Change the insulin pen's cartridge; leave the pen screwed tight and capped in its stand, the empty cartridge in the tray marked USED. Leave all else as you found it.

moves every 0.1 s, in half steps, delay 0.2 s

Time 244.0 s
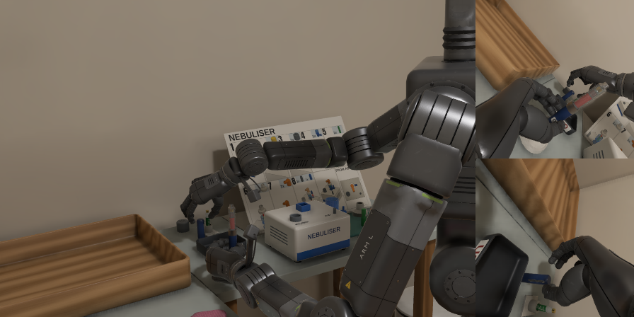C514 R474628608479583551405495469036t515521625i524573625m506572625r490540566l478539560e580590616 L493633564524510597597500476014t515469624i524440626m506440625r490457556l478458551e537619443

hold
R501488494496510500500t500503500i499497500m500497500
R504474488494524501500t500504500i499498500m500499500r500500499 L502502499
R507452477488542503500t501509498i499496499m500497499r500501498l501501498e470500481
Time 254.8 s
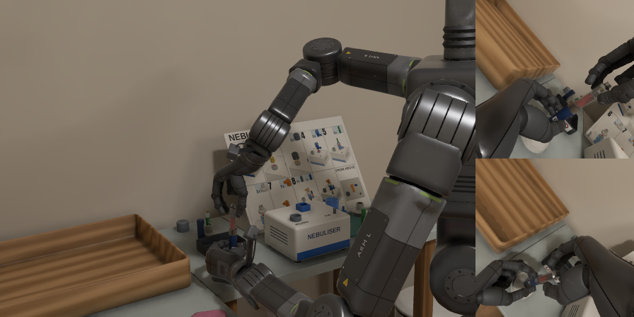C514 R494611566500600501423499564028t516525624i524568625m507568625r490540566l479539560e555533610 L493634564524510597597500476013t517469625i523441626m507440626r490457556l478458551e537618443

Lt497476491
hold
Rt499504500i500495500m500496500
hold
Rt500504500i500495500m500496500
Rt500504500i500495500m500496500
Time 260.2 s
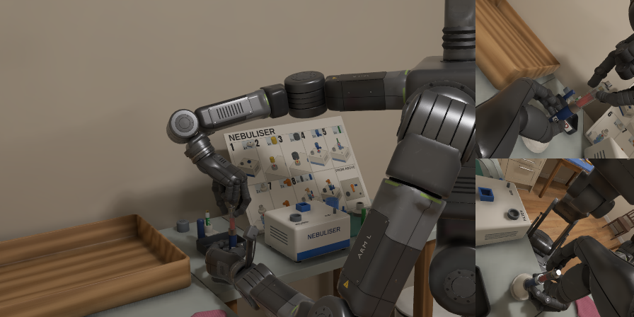C514 R494611566500600502593501462017t515528624i524558625m507562625r490542556l478542551e541550590 L493634564524510597597499476013t516468624i524441626m507440626r490457556l478458551e537618443

R503498501500504500500t500501500i499501500r500500506l500499503
R503498501500536500500r500500504l501498503
R503500501499580503500e530504564
R501500502499608503500r500500502l501499502
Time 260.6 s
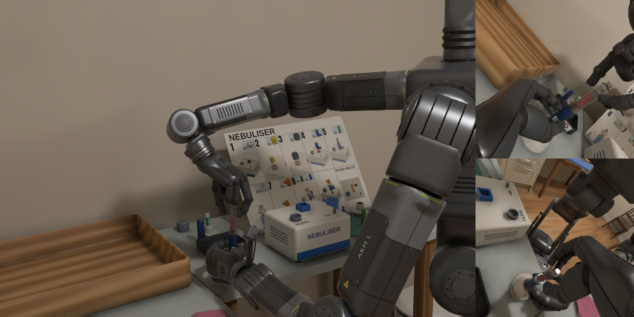C514 R494611566500600502589501454027t515526624i523568625m506568625r490540564l478539556e542550592 L493634564524510597597499476013t515468624i524441626m507440626r490457556l478458551e537618443

R502498503499616503500e566498600
R503496501499618503500l500501501
R502494499498618504500e581486593
R502496499498616504500l500501501
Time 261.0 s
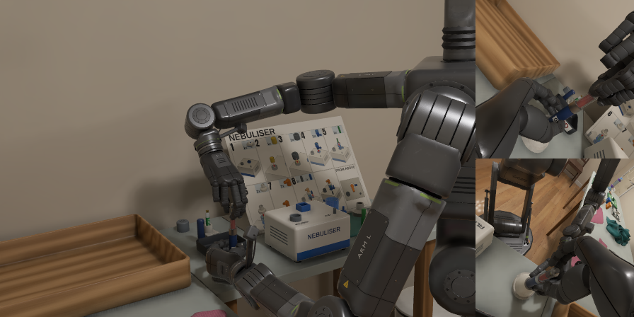C514 R494612566500600503541503409026t515526624i523568625m506568625r490540566l479538558e550551605 L493634565524510597597499476013t515468624i524441626m507440626r490457556l478458551e537618443

R502498499498612504500e572466564
R503496498498602504500l500500501e551444541
R502496496499582503500
R501496497499572503500e517428504
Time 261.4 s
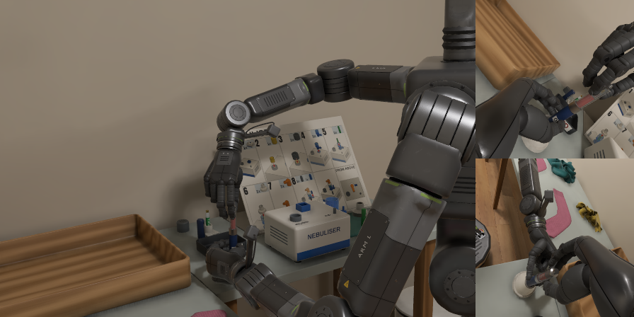C514 R494611566500600502463502407026t515526624i523568625m506568625r490540566l479539559e565546622 L493634565524510597597500476013t515468624i524441626m507440626r490457556l478458551e537619443

R501498497498566501500
R502496499498560501500
R503498498500554500500e495452484
R502498499500552500500
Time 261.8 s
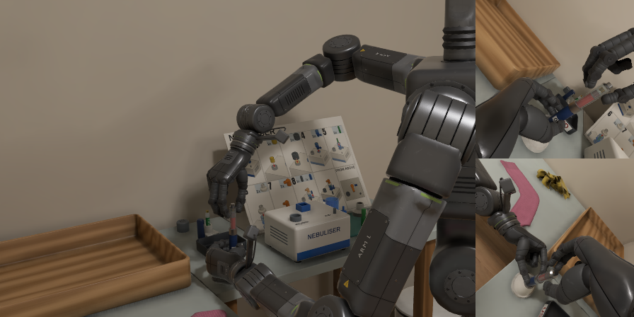C514 R494611566500600502423501436026t515526624i523568625m506568625r490540566l479539560e569532623 L493634564524510597597500476013t515468624i524441626m507440626r490457556l478458551e537618443

R502500499498554501500
R499498498499564503500
R499498498501578502500
R497496499501590502500
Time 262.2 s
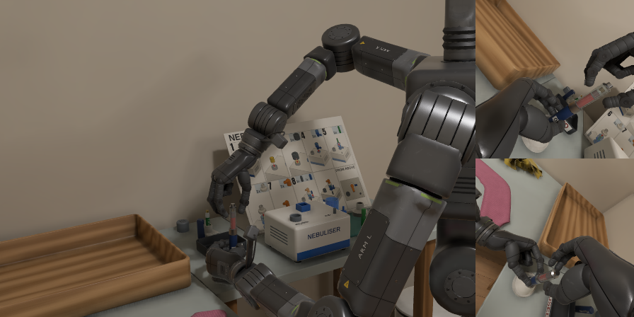C514 R495611566500600501405501468026t515526624i523568625m506568625r490540566l479539560e569526621 L493634564524510597597500476013t515468624i524441626m507440626r490457556l478458551e537619443

R497496499499602503500e451518462
R499498498499612503500
R501498497501616502500e429512431
R502498499501618502500 Le498500501
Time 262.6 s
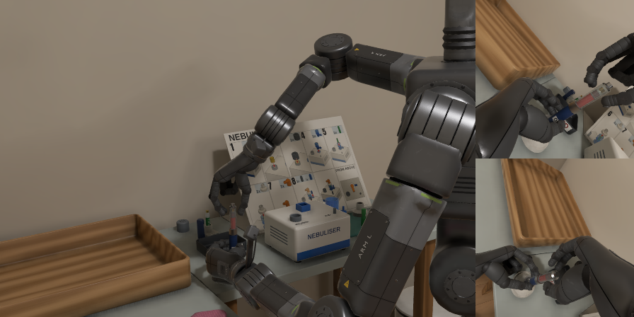C514 R494611566500600501405500531026t515526624i523568625m506568625r490540566l479539560e563531618 L493634564524510597597500476013t515468624i524441626m507440626r490457556l478458551e537619443

R502498499501618502500e437518421
R503502498500618500500
R502496499500618500500
R503500498500606500500e463536440
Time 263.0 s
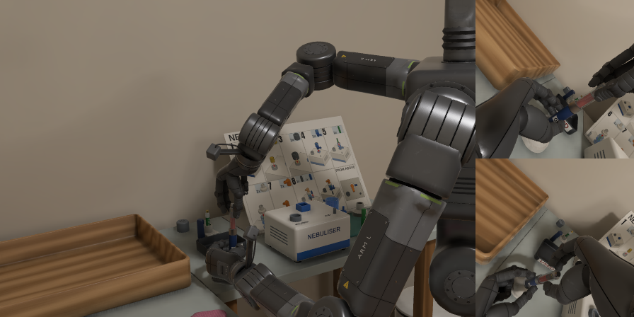C514 R494611566499600501468498595026t515526624i523568625m506568625r490540566l479539560e547536600 L493634564524510597597500476013t515468624i524441626m507440626r490457556l478458551e537619443

R503500498500568500500
hold
hold
hold
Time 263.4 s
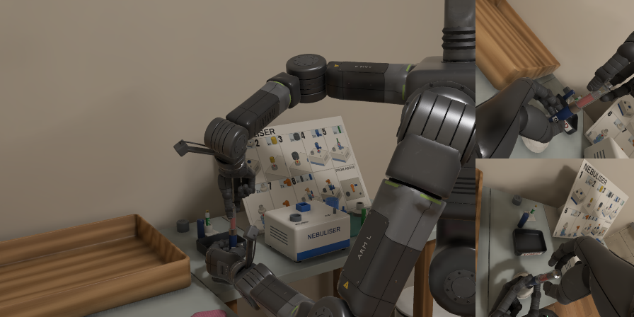C514 R494611566499600502517498598026t515526624i523568625m506568625r490540566l479539560e543541593 L493634564524510597597500476013t515468624i524441626m507440626r490457556l478458551e537619443

Ri500501501m500499500
R503498501t500504500i500497501m500495500
R504498502i500496500m500495500
Rt500504500i500494500m500495500
Rt500504500i500494500m500495500 Lt499477491i497513494m499510495
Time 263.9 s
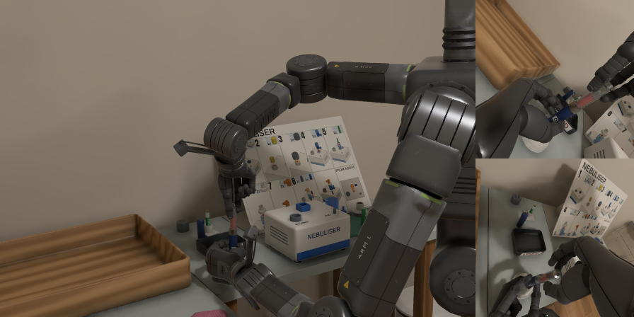C514 R494611566500600502517499598022t515528624i523567626m506565626r490540566l479539560e543541593 L493634564524510597597500476013t515468624i524441626m507440626r490457556l478458551e537619443

Ri500495500m500495500
Rt499504500i500494499m500494499
Rt499499500i500494500m500494500
R503500501500494500500i500495500m500499500
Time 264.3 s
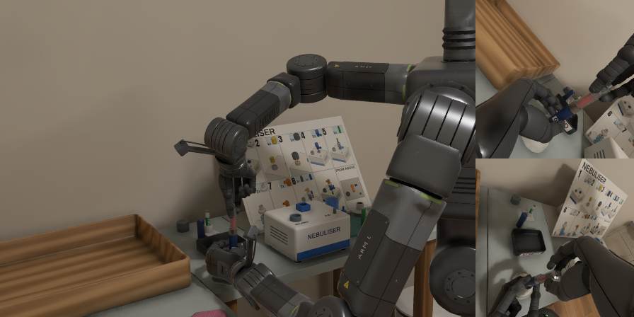C514 R495611566500600502517499598013t516532624i523560626m506559626r490540566l479539560e543541593 L493634564524510597597500476013t515468624i523441626m507440625r490457556l478458551e537619443

R503500501500456500500i500495500
R503498501499412498500t500505499i500499499m500497499e526468543
R503498501499388498500t501511498i499497499m500494498r500500498l500500498 Le500498500
R503496501501384497500t501515496i499495498m500493497r500500497
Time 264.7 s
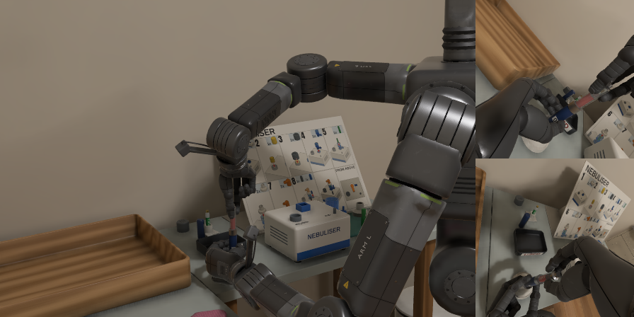C514 R494611566499600502507498600011t515530625i524555626m506557626r490540566l479539560e543540594 L493634564524510597597500476013t515468624i523441625m507440625r490457556l478458551e537619443

R503498501502384499500t500515495i499493497m500492496l501500497e556474571
R500498500500384500500r500500497
R500498500499384498500r500500497l501501497e572480575
R503496501499386498500r500500497
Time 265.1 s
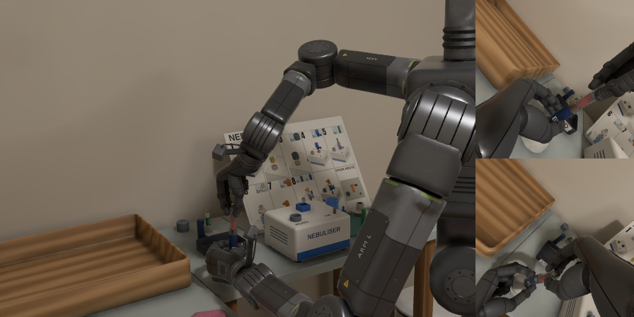C514 R495611566500600502433499574007t516533624i524554625m506556626r490540563l479539557e552533607 L493634564524510597597500476013t515469624i523441625m507440625r490457556l478458551e537618443

R503496501499388498500e561484549
R502498499499394498500r500500497l500500498e543472528
R500498500499414498500e522458505
R500498500497434499500
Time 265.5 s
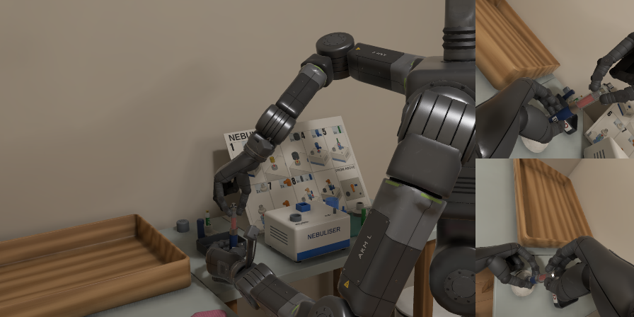C514 R495611566501600502400501494007t516533624i524554625m507556626r491540560l479540554e567528621 L493634565524510597597500476013t515469624i523441625m507440625r490457556l478458551e537619443

R498496501497448499500r499501498l500501498
R498496501500452500500e506516510 Li499512496
R498498501500452500500t498509497i498496499m499494497
R500498500500446500500r500502499l500501499
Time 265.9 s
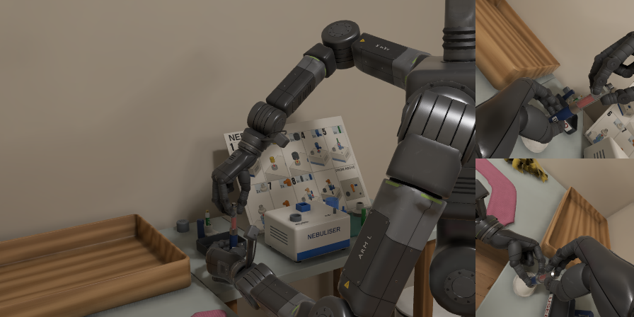C514 R495611566501600502411501454007t516533624i524554625m507556626r490540558l479540552e568524620 L493634565524510597597500476013t515469624i523441625m507440625r490457556l478458551e537619443

R500498500500438500500
R502496499500434500500
R502496499499428498500t499511497i499495498m500494497
R502498499501412497500t499510497e460552473
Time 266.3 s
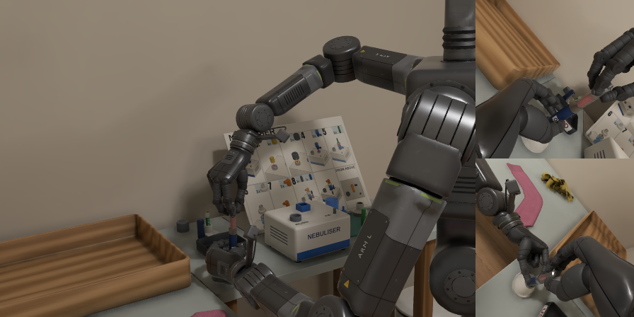C514 R495611566500600502434501425007t516532624i524554625m506555625r490542556l478542551e570535624 L493634565524510597597500476013t515468624i524441626m507440625r490457556l478458551e537619443

R501498497502394499500i499496498
R501498497502386499500t499512497i499495498e426528433
R501498497501384497500t499513496m500493497
R502496499501382497500t499514496i499494498m500492497
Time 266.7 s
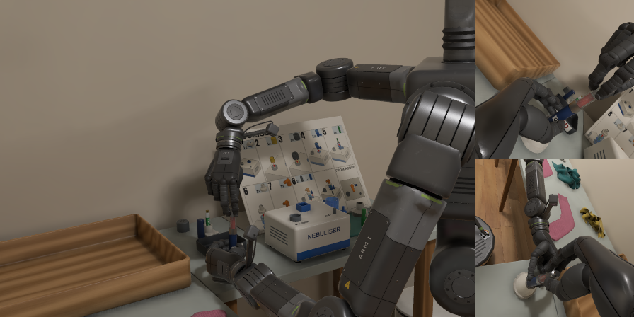C514 R495611566500600502488502401007t516533624i524554625m506556625r490542556l478542551e563547620 L493634565524510597597500476013t516468624i524441626m507440625r490457556l478458551e537619443

R502496499502382499500e430502402
R503498498502382499500
R502496499503396498500t499509497i499496498m499494497
R503498501503436498500t500502499i500499499m500499499
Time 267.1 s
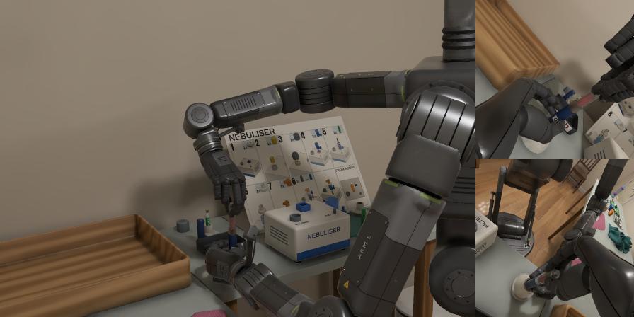C514 R495611566499600501572501430007t516533624i524555625m506556626r490542556l478542551e545550598 L493634564524510597597500476013t516468624i524441626m507440625r490457556l478458551e537618443

Rt500499500i500501500m500501500
Rt500499500i500502500m500501500
Rt500498500i500502500m500502500
Rt500497500i500502500m500502500
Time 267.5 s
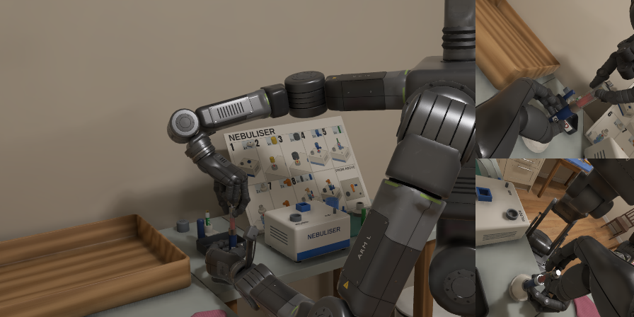C514 R495611566500600501593500462009t516532624i525556625m506557626r490542556l478542551e542550591 L493634564524510597597500476013t516468624i524441626m507440625r490457556l478458551e537618443

Rt499493500i500509500m500509499r500499502l500499501
Ri499510500m500510499r500497503l500498505
Rt499498500m500507500r500498506l500499504
Rm500502500r500499504l501498504
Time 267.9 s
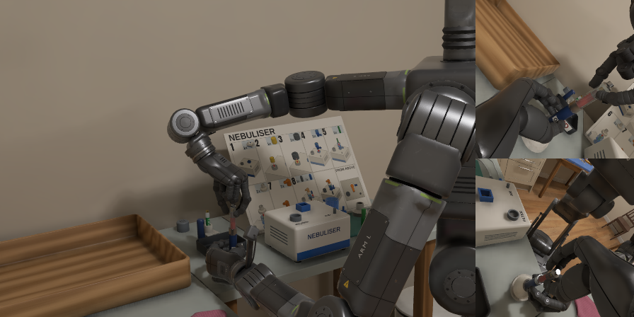C514 R495611566500600502593501462017t516528624i525560625m506561626r490542556l478541551e542550591 L493634564524510597597500476013t516468624i524441626m507440625r490457556l478458551e537618443

R502498499500512500500l501499504e503494505
R502498499501554502500r500500502l501499504
R501498502499594503500r500500502e539498575
R502498503499614503500r500500502
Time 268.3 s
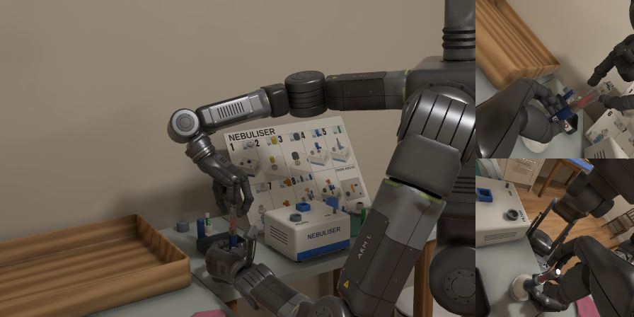C514 R495611566500600502590501456026t515526624i524568625m506568625r490540562l479539557e543549594 L493634564524510597597500476013t516468624i524441626m507440625r490457556l478458551e537618443

R502496503499618503500r500500502
R503496501498618504500r500500502e579490597
R503496501498618504500
R503496498498616504500e575468571
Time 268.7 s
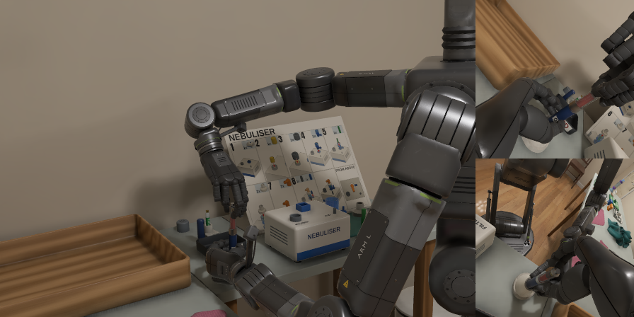C514 R494611566500600503534503406026t515526624i524568625m506568625r490540565l479539559e556549613 L493634565524510597597500476013t516468624i524441626m507440625r490457556l478458551e537618443

R502496496498610504500
R501496497498594504500e543448532
R501496497498578504500e525428510
R501498497498568501500
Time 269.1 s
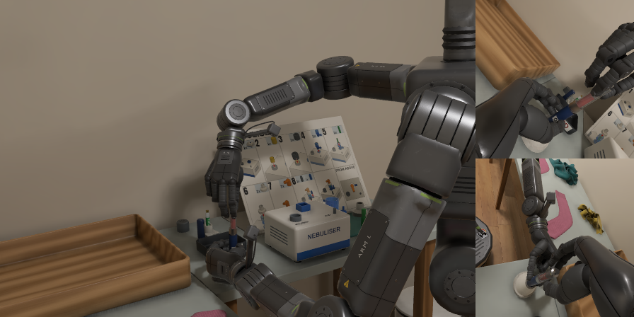C514 R495611566500600503458502409026t515526624i524568625m506568625r490540566l479539559e568540624 L493634565524510597597500476013t516468624i524441626m507440625r490457556l478458551e537619443

R502496499498564501500
R502498499498556501500e489426471
R503498498500550500500e492452479
R502498496500548500500e497492495
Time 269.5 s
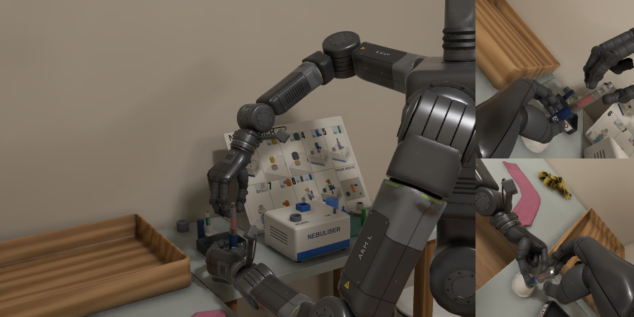C514 R495611566500600502424501435026t515526624i524568625m506568625r490540566l479539559e569528622 L493634564524510597597500476013t516468624i524441626m507440625r490457556l478458551e537619443

R501498497500548500500 Lt500477491m498511495
R500498500498560501500
R498496501499576503500
R498496501500590504500
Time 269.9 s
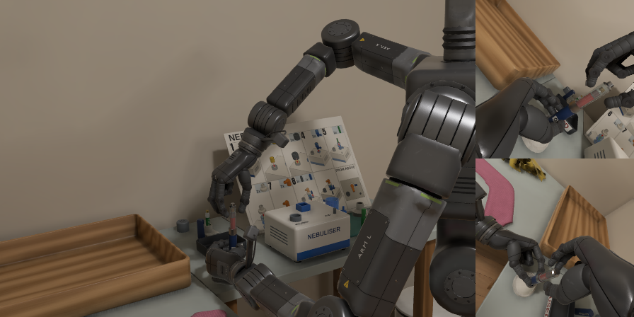C514 R495611566501600502405501468026t515526624i524568625m506568625r490540566l479539559e568525620 L493634564524510597597500476013t516468624i524441626m507440625r490457556l478458551e537619443

R499496498499602503500e452518464
R498498497499612503500
R500498496501616502500e428512429
R501500497501618502500
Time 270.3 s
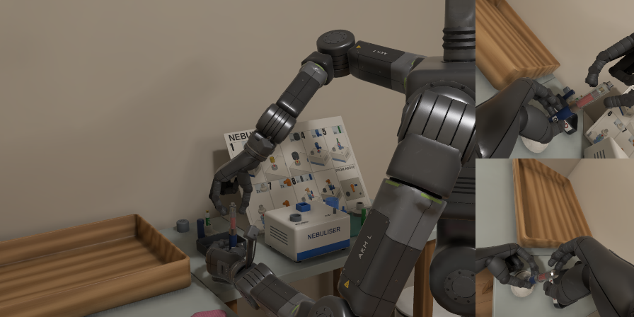C514 R495611566500600501403500522026t515526624i524568625m506568625r490540566l479539559e563529617 L493634565524510597597500476013t515468624i524441626m506440625r490457556l478458551e537619443

R502498499500618500500e437524424
R503500501500618500500 Le500500500
R503498498500618500500e451534429
R503502498500608500500
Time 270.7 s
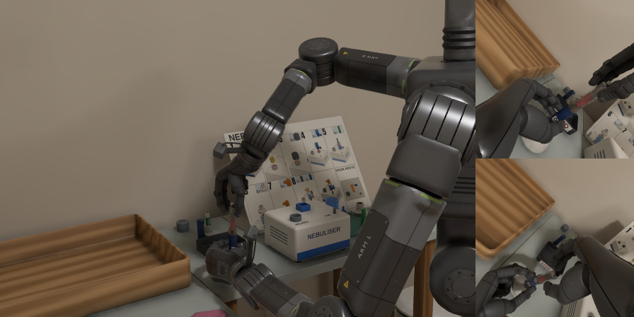C514 R494611566499600501449499586026t515526624i524568625m506568625r490540566l479539559e550533604 L493634564524510597597500476013t516468624i524441626m506440625r490457556l478458551e537618443

R503498498500568500500
hold
hold
hold
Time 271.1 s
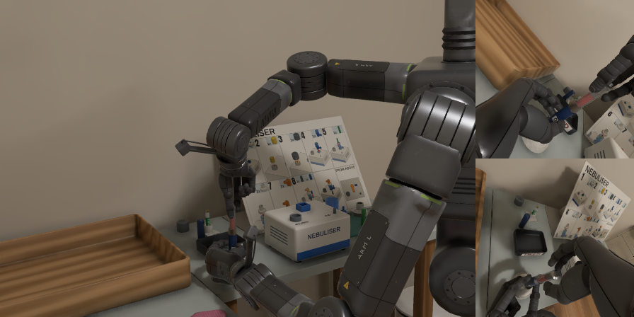C514 R495611566500600501518499598026t515526624i524568625m506568625r490540566l479539559e543540593 L493634564524510597597500476013t516468624i524441626m506440625r490457556l478458551e537619443

hold
Rt500505500i500495500m500495500
hold
Ri500495500m500495500
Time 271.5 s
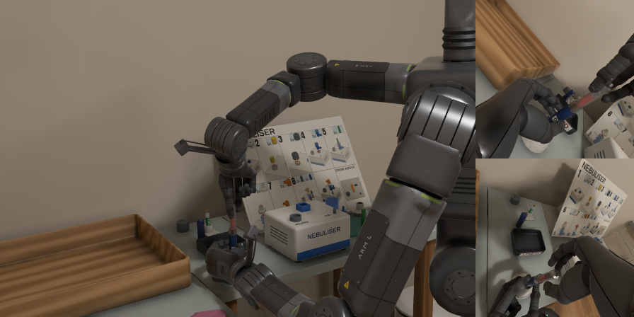C514 R495611566500600501518499598026t515527624i524567625m506567625r490540566l479539559e543540593 L493634564524510597597500476013t516468624i524441626m506440625r490457556l478458551e537619443

Rt500504500i500495500m500495500
Rt500504500i500495500m500495500
Rt500504500i500495500m500495500
Rt500499500i500495500m500495500 Lt499477492i498513495
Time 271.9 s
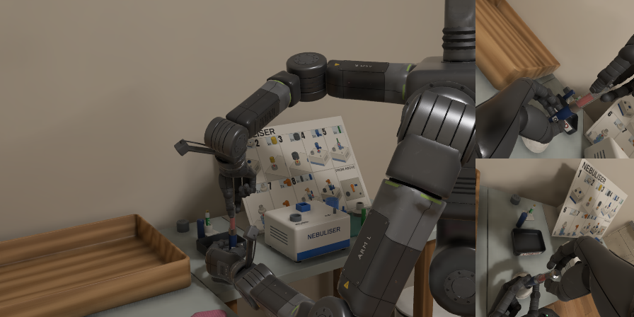C514 R495611566500600501517499598013t515532624i524560625m506560625r490540566l479539559e543540593 L493634564524510597597500476013t516468624i524441626m506440625r490457556l478458551e537619443

Rt500502500i500499500m500499500
Rt501508498i499498499m500498499r500501499l500501499
Rt501515495i499496498m500497497r500500497l500500498
Rt502516495i499494498m500494497l501500497
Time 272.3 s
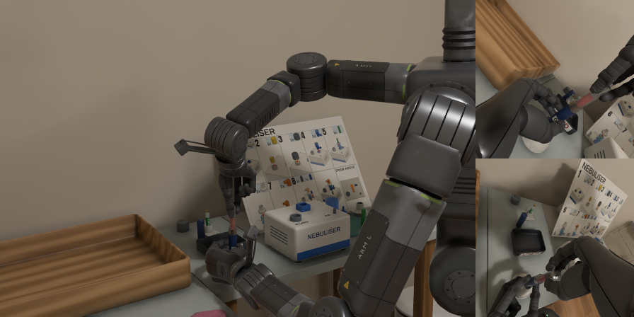C514 R495611566500600501517499598010t515533625i524557626m506557626r490540565l479539559e543540593 L493634564524510597597500476013t516468624i524441626m506440625r490457556l478458551e537619443

Ri499493497r500500497l501501497
Ri498492497m499493497r500500497l501501497
Rr500500497
Rr500500497l500500498
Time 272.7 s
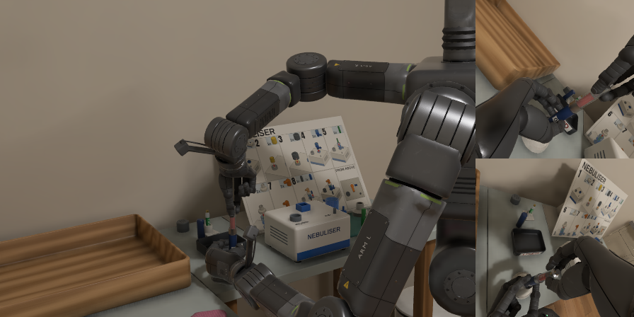C514 R495611566500600501517499598007t515535624i524557625m507557625r490540562l479540556e543540593 L493634564524510597597500476013t516468624i524441626m506440625r490457556l478458551e537619443

hold
Rr500501498l500500498
hold
R501498502500474500500
R501498502500432500500r499501498l500501499e519470531
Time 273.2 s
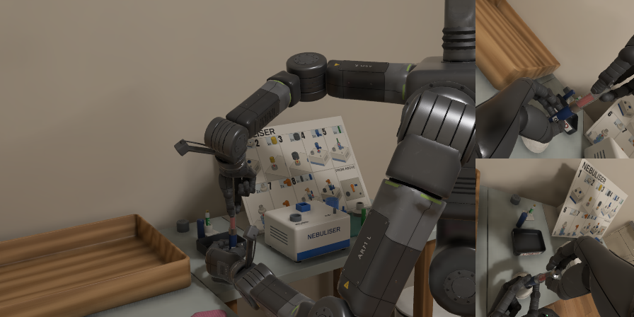C514 R495611566500600501517499598007t515535624i524557625m506557625r491540558l479540553e543540593 L493634564524510597597500476013t516468624i524441626m506440625r490457556l478458551e537619443

R503496501499400498500
R504496500501388497500
R503498501502386499500m500495498r500502499l500501499e550468566
R501496502500388500500
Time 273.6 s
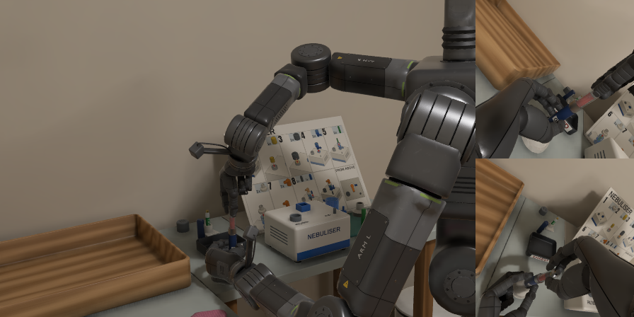C514 R495611566500600501459499591007t515535624i524557625m506556625r490541556l479541551e548534601 L493634564524510597597500476013t516468624i524441626m506440625r490457556l478458551e537618443

R503496501499390498500
R502498499501390497500e564488566
R502498499502392499500 Le497498499
R500498500500398500500e555482544
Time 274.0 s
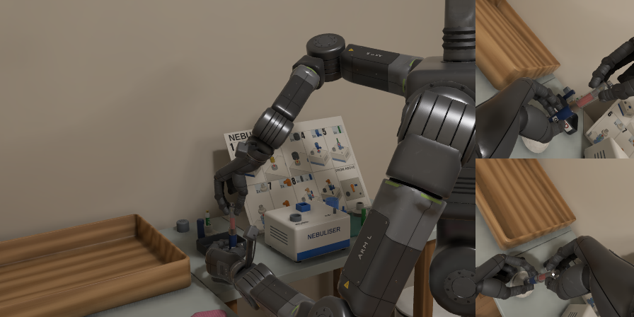C514 R495611566500600502406500535007t516535624i524557625m506556625r490543556l478542551e560530615 L493634564524510597597500476013t516468624i524441626m506440625r490457556l478458551e537618443

R501498502499406498500t500514495
R500498500499428498500e519464505
R500498500499444498500
R500498500499452498500
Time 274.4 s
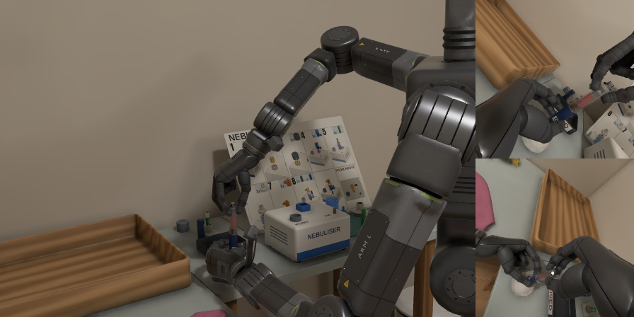C514 R495611566500600503403501477007t515535624i524558625m506556625r490543556l478542551e568527620 L493634565524510597597500476013t516469624i524441626m506440625r490457556l478458551e537618443

R498498501500454500500e502506503 Lm500510496
R497498499500452500500e510550524
R500498500500448500500
R503498501499444498500
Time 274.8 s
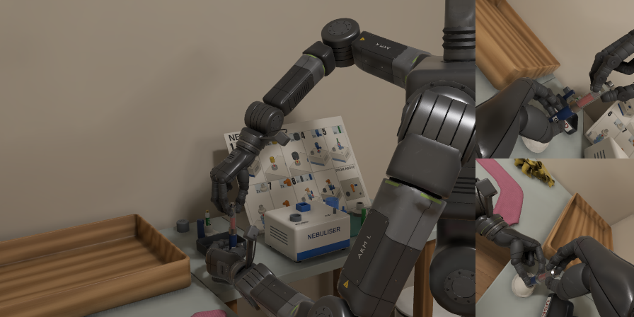C514 R494611566500600502418501443007t515535624i524558625m506556625r490543556l478542551e569526621 L493634564524510597597500476013t516468624i525441626m507440625r490457556l478458551e537618443

R503498501500442500500
R502498499500432500500
R502498499502420499500
R501498497501408497500
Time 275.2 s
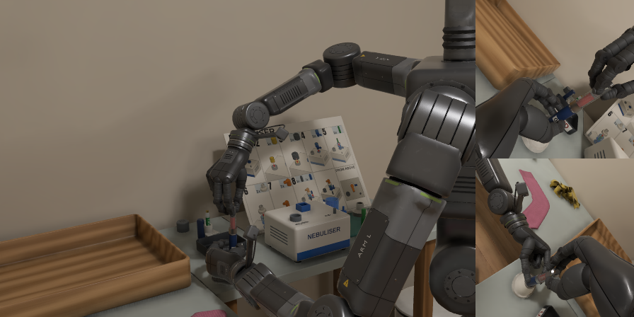C514 R495611566500600502443501418007t515535624i524558625m506556625r490543556l478542551e570537624 L493634565524510597597500476013t516468624i525441626m507440625r490457556l478458551e536618443

R501498497501396497500e440534448
R501498497501388497500
R502498496502386499500e423512418
R503498498502386499500
